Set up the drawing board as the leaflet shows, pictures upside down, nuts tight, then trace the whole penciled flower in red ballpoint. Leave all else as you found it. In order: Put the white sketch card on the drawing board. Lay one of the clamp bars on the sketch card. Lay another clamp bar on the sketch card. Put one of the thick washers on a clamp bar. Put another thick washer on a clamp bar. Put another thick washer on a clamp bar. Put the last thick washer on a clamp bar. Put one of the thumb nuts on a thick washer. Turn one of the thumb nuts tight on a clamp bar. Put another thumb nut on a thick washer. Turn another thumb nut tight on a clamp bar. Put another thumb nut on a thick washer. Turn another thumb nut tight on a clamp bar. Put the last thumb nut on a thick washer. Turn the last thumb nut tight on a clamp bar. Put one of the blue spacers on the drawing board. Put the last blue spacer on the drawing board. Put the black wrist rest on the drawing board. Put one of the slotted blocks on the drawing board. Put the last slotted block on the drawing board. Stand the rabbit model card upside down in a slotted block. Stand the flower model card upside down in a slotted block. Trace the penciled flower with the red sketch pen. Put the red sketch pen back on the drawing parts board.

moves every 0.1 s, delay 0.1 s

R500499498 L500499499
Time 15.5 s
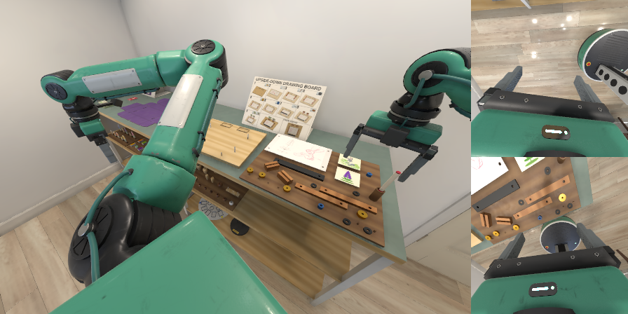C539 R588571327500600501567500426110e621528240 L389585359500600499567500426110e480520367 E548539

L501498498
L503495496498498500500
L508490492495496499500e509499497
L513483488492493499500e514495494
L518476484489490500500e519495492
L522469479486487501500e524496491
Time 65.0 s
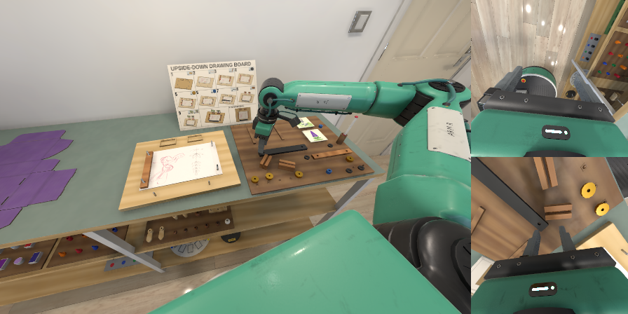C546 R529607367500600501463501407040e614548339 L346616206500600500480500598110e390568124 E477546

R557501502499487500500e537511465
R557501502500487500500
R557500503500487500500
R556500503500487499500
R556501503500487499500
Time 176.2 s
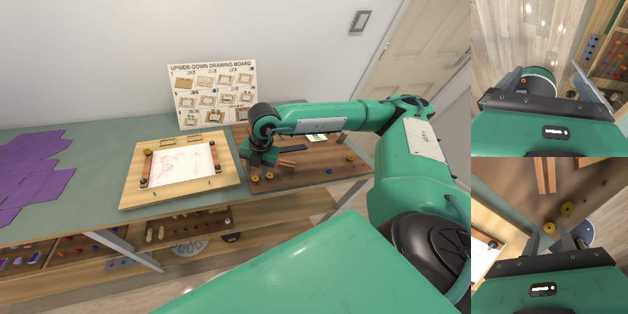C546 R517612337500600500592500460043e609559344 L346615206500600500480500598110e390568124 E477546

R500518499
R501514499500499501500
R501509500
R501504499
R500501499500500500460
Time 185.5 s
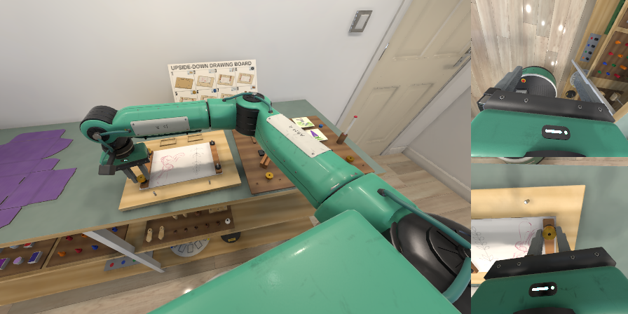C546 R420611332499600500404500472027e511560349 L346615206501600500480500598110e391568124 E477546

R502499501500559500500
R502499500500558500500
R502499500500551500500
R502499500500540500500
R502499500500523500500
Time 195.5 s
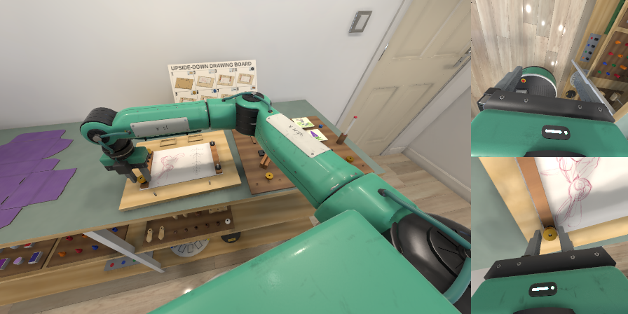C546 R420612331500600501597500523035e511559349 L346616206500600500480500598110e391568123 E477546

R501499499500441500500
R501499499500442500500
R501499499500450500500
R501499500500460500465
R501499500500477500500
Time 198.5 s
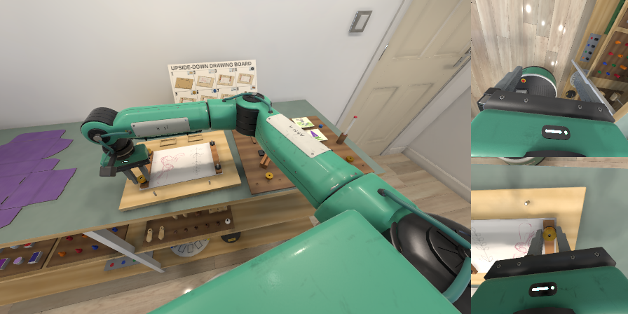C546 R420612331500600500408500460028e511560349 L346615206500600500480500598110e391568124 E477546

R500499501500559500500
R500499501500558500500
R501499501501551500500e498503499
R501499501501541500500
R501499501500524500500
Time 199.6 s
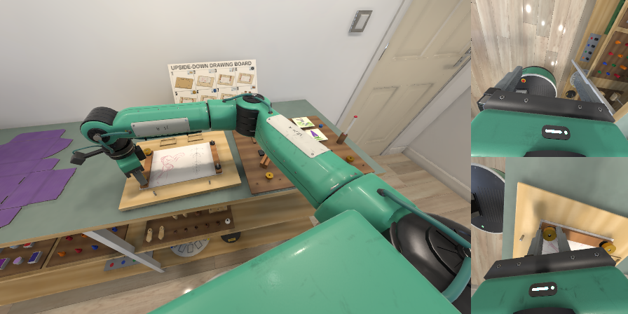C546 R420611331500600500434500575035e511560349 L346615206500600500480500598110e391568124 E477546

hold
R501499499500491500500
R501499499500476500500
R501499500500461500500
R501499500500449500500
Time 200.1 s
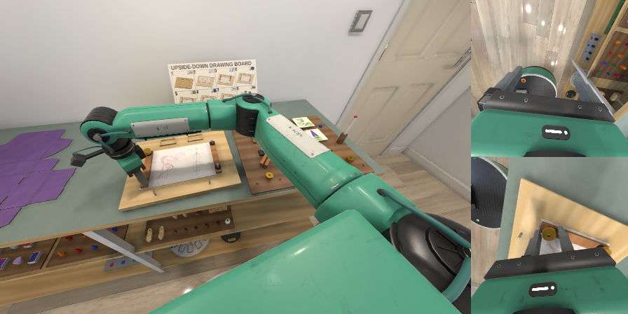C546 R420611331500600500423500564036e511560349 L346615206500600500480500598110e391568124 E477546

R501499499500443501500
R502499499500441501500
R502499499500441501500
R501499499500441500500
R501499500500441500500
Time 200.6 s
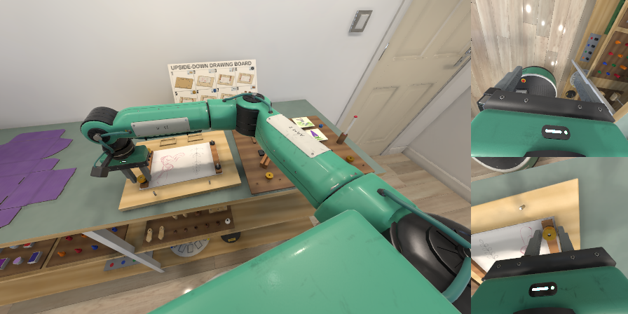C546 R420611331500600500405500469036e511560349 L346615206500600500480500598110e391568124 E477546

R501499500500441500500
R501499499500441501500
R501499499500441501500
R501499500500441500500
R501499500500441500500
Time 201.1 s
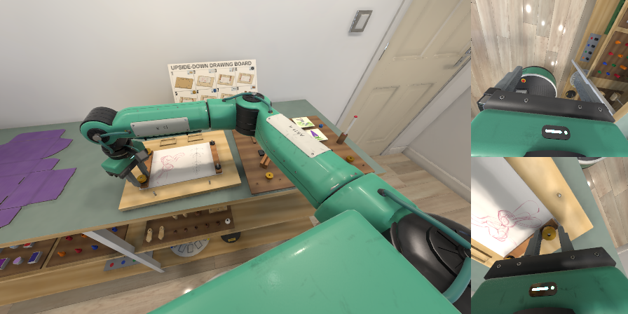C546 R419611331500600500484500401036e511560349 L346615206500600500480500598110e391568124 E477546

R501499499500441500500
R502499499500440500500
R502499499500441500500
R501499499500441500500
R501499500500441500500
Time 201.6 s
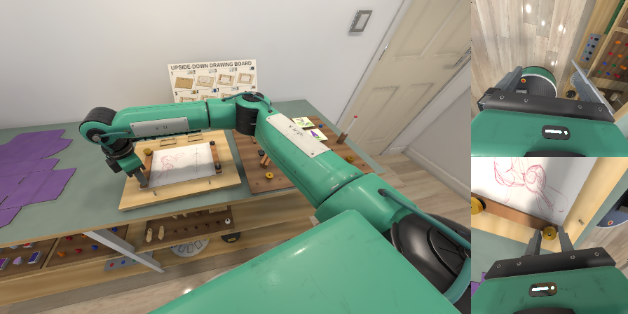C546 R420611331500600501573500432036e510559349 L346615206500600500480500598110e391568124 E477546

R501499500499441500500
R501499500499441500500
R501499499500440500500
R501499499500440501500
R502499499500441500500
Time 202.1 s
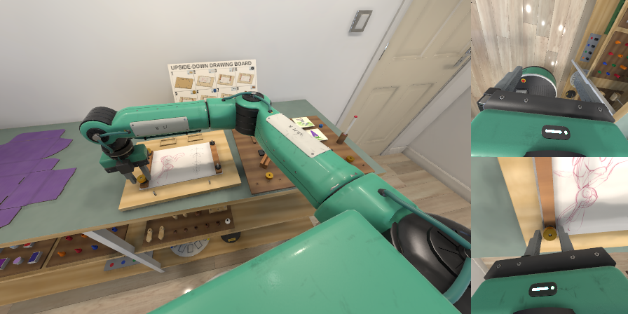C546 R419611331500600501590500543036e510559349 L346615206500600500480500598110e391568123 E477546

R502499500500446500500
R501499499500454500500
R501499499500468500465
R501499499500485500500
R501499500500496500500
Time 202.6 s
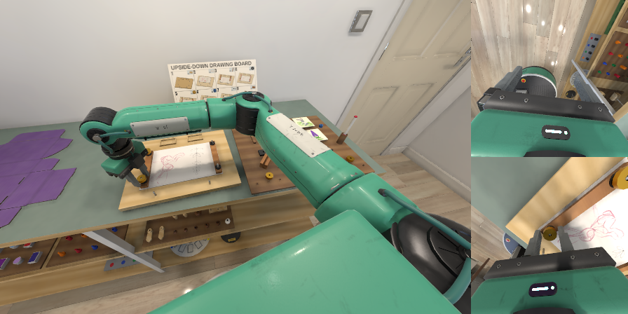C546 R420611331500600500524500597032e511559349 L346615206500600500480500598110e391568124 E477546

hold
R501499499500509500500
R501499499500524500500
R501499499500539500500
R501499499500550500500
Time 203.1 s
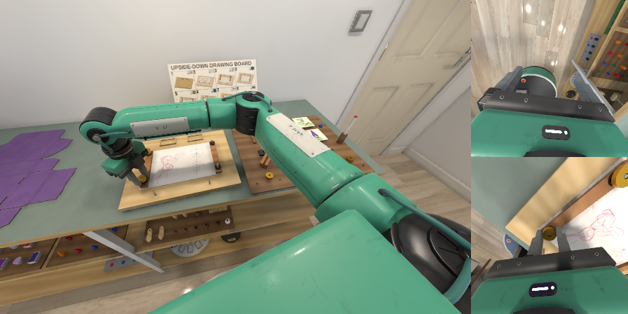C546 R420611331500600501535499594028e510559349 L346615206500600500480500598110e391568123 E477546

R501499499500557500500
R501499499500559500500
R501499499500559500500
R501499499500559500500
R501499499500560500500
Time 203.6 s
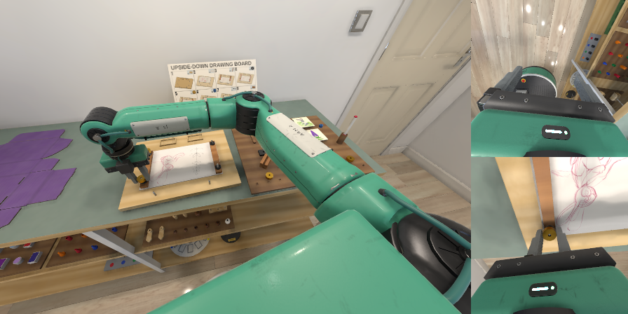C546 R420611331500600500598500520028e511559349 L346615206500600500480500598110e391568123 E477546

R501499499500559500500
R500499499500559500500
R500499499500559500500e497503500
R500499499500559500500
R500499499500559500500
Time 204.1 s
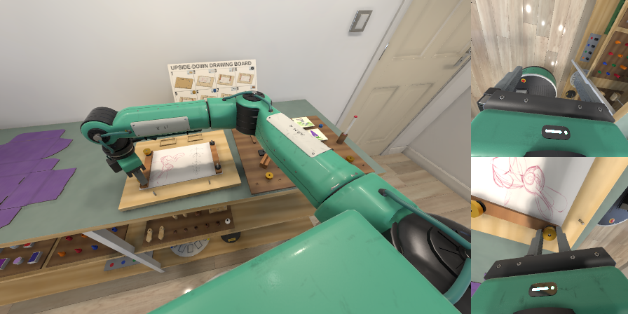C546 R420612331500600500563501422028e511559349 L346615206500600500480500598110e391568123 E477546

R500499499500560500500
R500499499500559500500
R500499499500559500500
R500499499500560500500
R500499499500560500500
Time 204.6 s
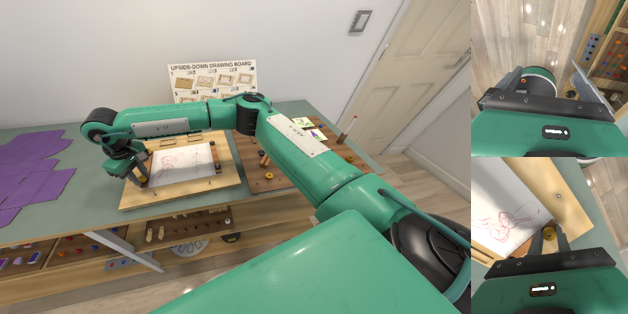C546 R420612331500600500461500408028e511560349 L346615206500600500480500598110e391568123 E477546

R500499499500559500500
R500499499500559500500
R500499499500560500500
R500499499500559500500e499503499
R501499499500559500500
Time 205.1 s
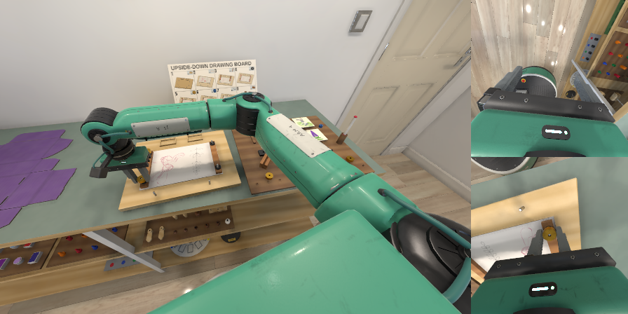C546 R420612331499600500400499493028e511560349 L346615206500600500480500598110e391568123 E477546

R501499499500554500500
R501499499500546500500
R501499499500532500500
R501499499500515500500
hold
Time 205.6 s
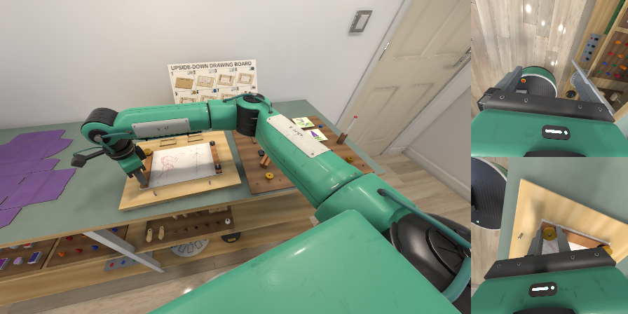C546 R420612331499600501431499573028e511560349 L346615206500600500480500598110e391568123 E477546

hold
R501499499500500500510
R501499499500500500508
hold
hold
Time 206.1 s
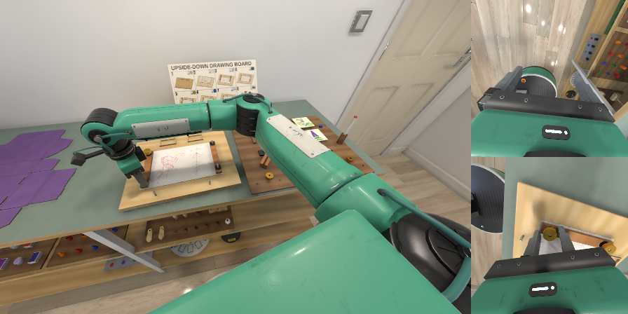C546 R420612331499600501434499575036e511560349 L346615206500600500480500598110e391568123 E477546

R501499500500497500500
R501499500500484500500
R501499500500469500500
R501499500500455500500
R501499499500445500500
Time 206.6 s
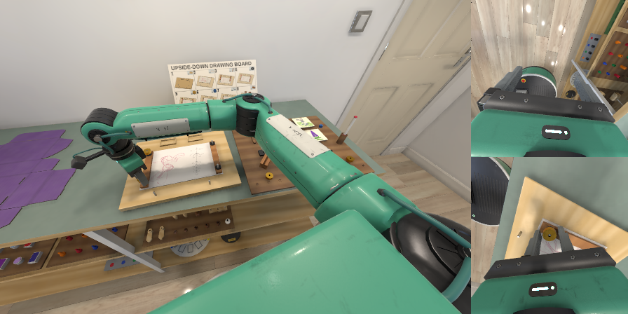C546 R420612331500600500419499558036e511560349 L346615206500600500480500598110e391568124 E477546

R501499499500442500500
R501499499500441500500
R501499500500441500500
R502499500500440501500
R502499500500441501500
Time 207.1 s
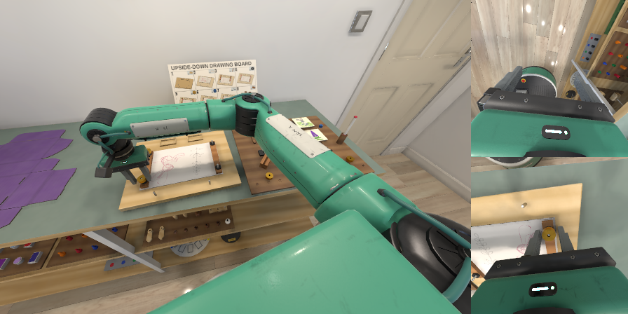C546 R419612331500600500409500459036e510560349 L346615206500600500480500598110e391568124 E477546

R501499499500441500500
R501499499500441500500
R501499499500441500500
R502499500500441500500
R501499500500440500500
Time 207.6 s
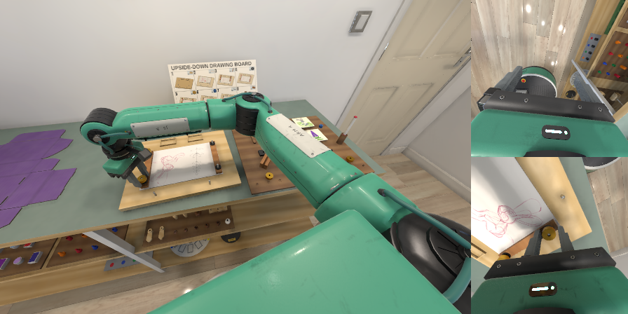C546 R420612331500600501494501400036e511559349 L346615206501600500480500598110e391568124 E477546

R501500500500440500500
R501500499499441500500
R501499499499441500500
R501499500500441501500
R501499500500441501500
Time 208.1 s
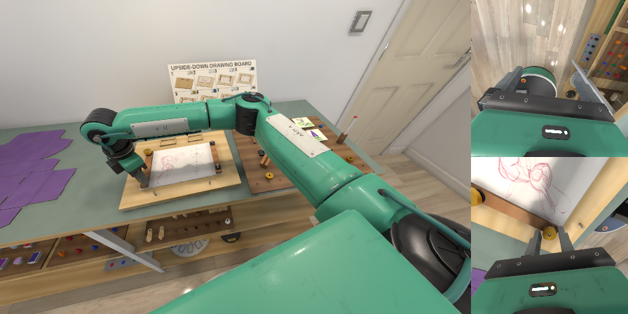C546 R420612331500600500586500449036e510559349 L346615206500600500480500598110e391568124 E477546

R502499499500441500500
R501499499500441500500
R501499499500441500500
R501499500500440500500
R501499500500442500500
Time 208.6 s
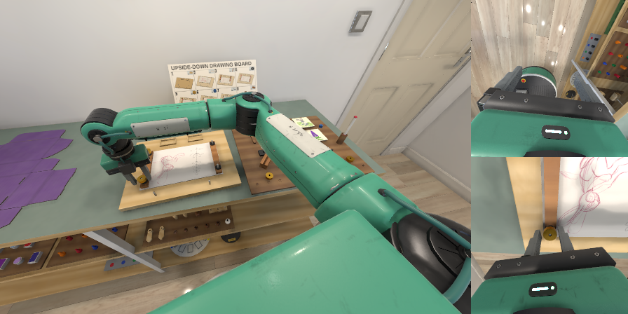C546 R420612331500600500585500552036e511559349 L346615206500600500480500598110e391568124 E477546

R501499500500449500500
R501499499500460500465
R502499499500477500500
R502499499500491500500
hold
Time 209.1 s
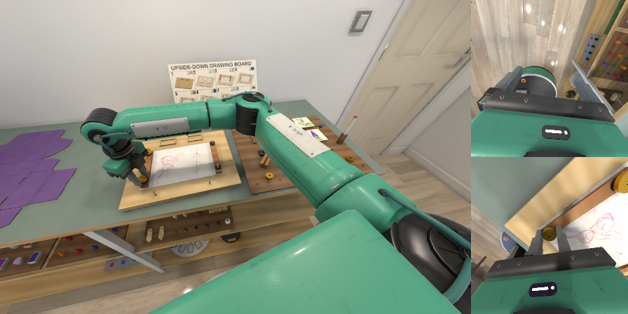C546 R420612331500600500522500598028e511559349 L346615206500600500480500598110e391568123 E477546

R501499499500503500500
R501499499500516500500
R501499499500532500500
R501499499500546500500
R501499499500555500500
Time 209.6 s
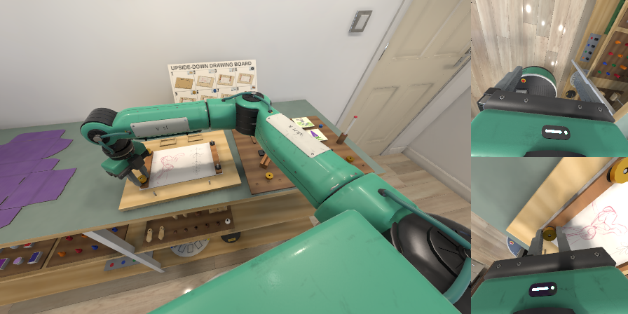C546 R419612331500600500542500591028e511559349 L346615206500600500480500598110e391568123 E477546

R501499499500559500500
R501499498500559500500
R501499498500559500500
R501499498500559500500
R501499498500559500500e498503500
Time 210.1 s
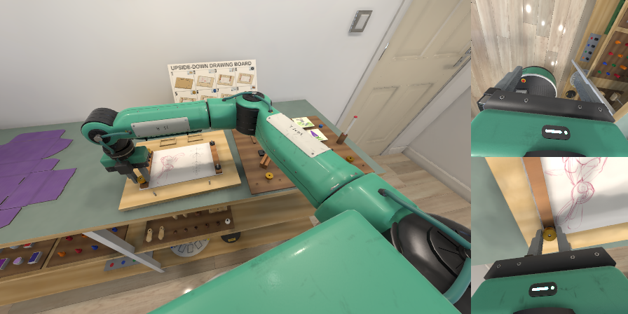C546 R420612331500600500600500509028e511559349 L346615206500600500480500598110e391568123 E477546

R501498498500559500500
R500498498500560500500
R500498498500559500500
R500498498500559500500
R500498499500559500500
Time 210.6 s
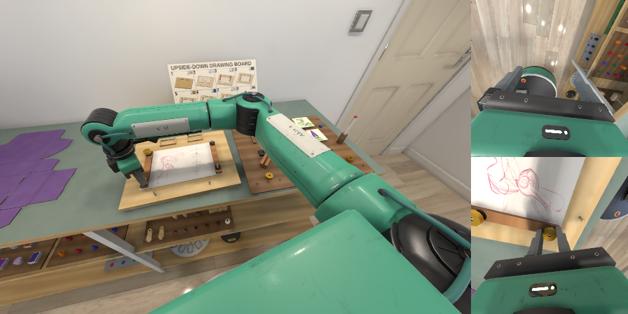C546 R420612331500600501554501416028e511559349 L346615206500600500480500598110e391568123 E477546

R500498499500559500500
R500498499500559500500
R500498499500559501500
R500498499500560501500
R500498499500559500500e499503499
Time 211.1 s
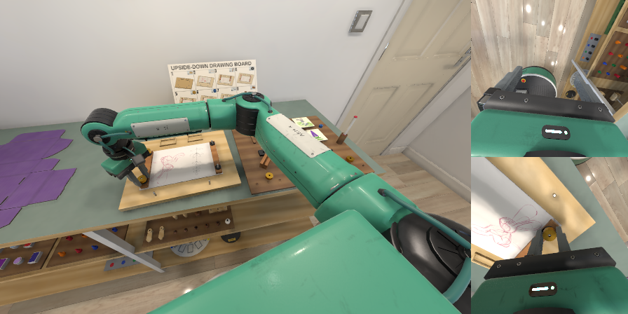C546 R420612331500600500451500413028e511560349 L346615206500600500480500598110e391568123 E477546

R500498499500559500500
R500498500500560500500
R500498500501557500500
R501499499500497500500
hold
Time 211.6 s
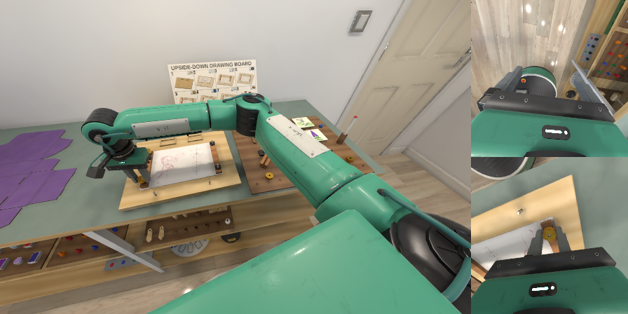C546 R420612331500600500400500492028e511560349 L346615206500600500480500598110e391568123 E477546

hold
hold
hold
R501499499500500500512
hold
hold
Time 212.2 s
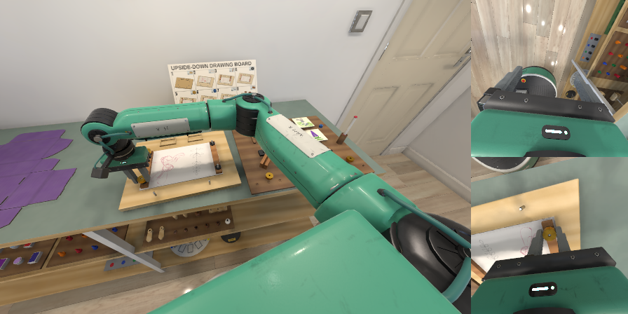C546 R420612331500600500402500479035e511560349 L346615206500600500480500598110e391568123 E477546

hold
hold
R502492500
R502482500500500501505
R512475501500498501500
R527473503500497500500
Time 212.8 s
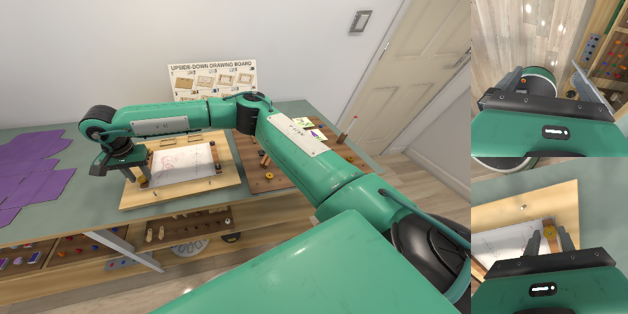C546 R420609331500600500402500479044e511558349 L346615206501600500480500598110e391568123 E477546

R542480507500496500500
R552490508500494500500
R556497509500494500500
R557500509500494499500
R557501508499494499500
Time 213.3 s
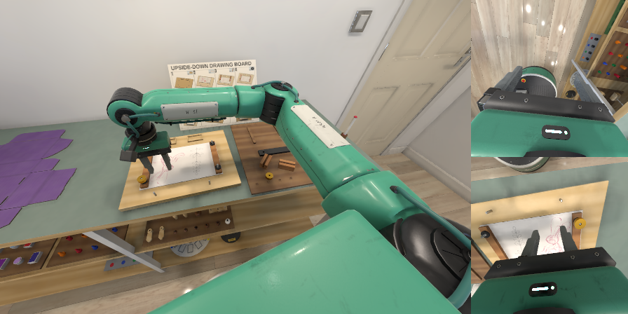C546 R441601334499600501404499471044e531555357 L346615206501600500480500598110e391568123 E477546

R557502508499493499500
R557502509500493500500
R558501509500494500500
R558501508500494499500
R557501508499494499500
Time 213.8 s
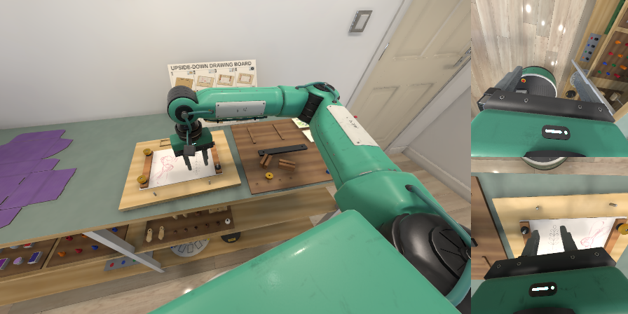C546 R468602339499600501408499461044e561557359 L346615206501600500480500598110e391568123 E477546

R556501508499494500500
R557501509500494500500
R557502509500493499500
R556502508500494499500
R556501508500494500500e556500472
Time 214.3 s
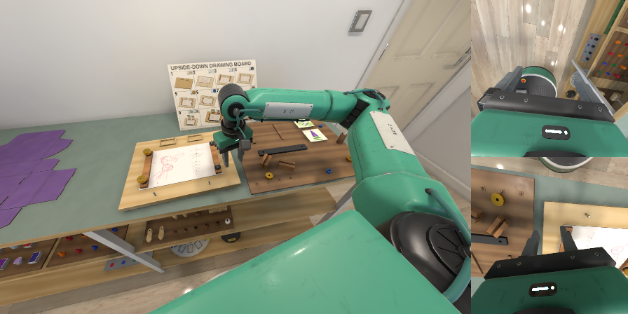C546 R500603344499600500413499450044e592559353 L346615206501600500480500598110e390568124 E477546

R557501508500494500500e556499468
R557501508500494499500e552499465
R556501508500494499500
R556501508500494500500
R556501508500494500500
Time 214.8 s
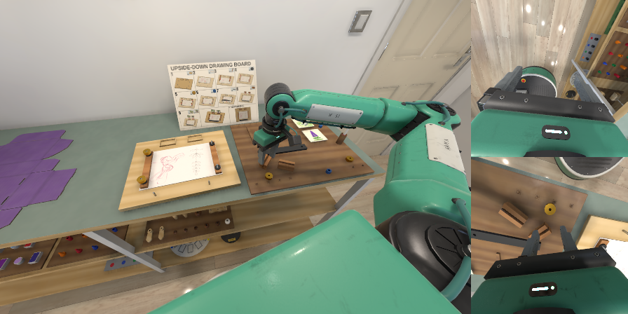C546 R530604348499600500420500441044e621560335 L346615206500600500480500598110e390568124 E477546

R556501509500494500500
R555501509500494499500
R555501508500494499500
R555501508500494500500
R556501508500494500500
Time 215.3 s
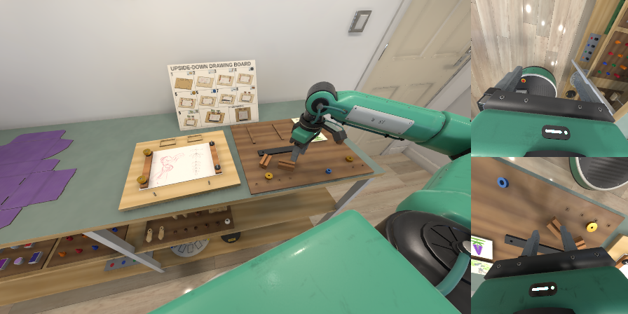C546 R559605353500600500427500432044e641560311 L346615206500600500480500598110e390568124 E477546

R556500508500494500500
R556501508500494499500e516499462
R556501508500494499500e513501466
R554501508500494500500e510501469
R553501508501494500500e507499473
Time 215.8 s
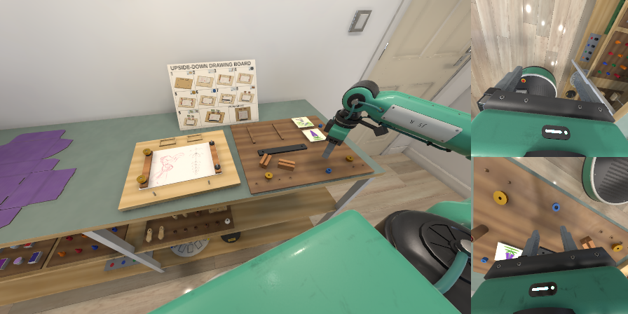C546 R589605358500600500435499424044e650558289 L346615206500600500480500598110e390568124 E477546

R550503507501494500500e505498477
R545505506500495500500e504500483
R535507505500496499500
R523510504
R512508502500499499500
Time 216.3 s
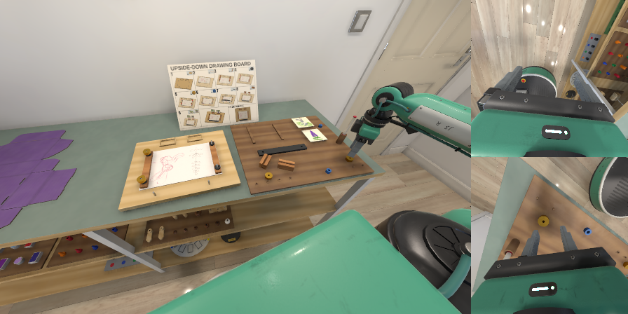C546 R613608361499600500443499418044e653558278 L346615206500600500480500598110e390568124 E477546

hold
hold
hold
hold
hold
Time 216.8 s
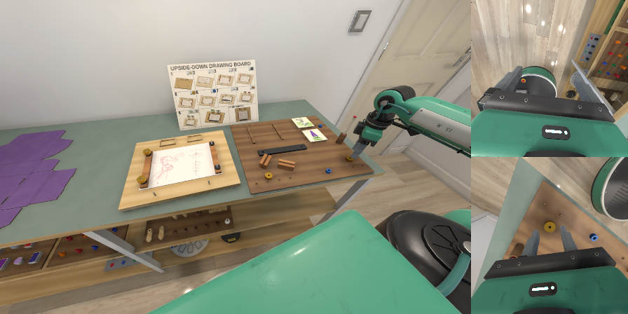C546 R616610362500600500443500418044e653558278 L346615206500600500480500598110e390568124 E477546

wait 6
R499499499
hold
hold
R500506499501500500500
R499513499
R499517499
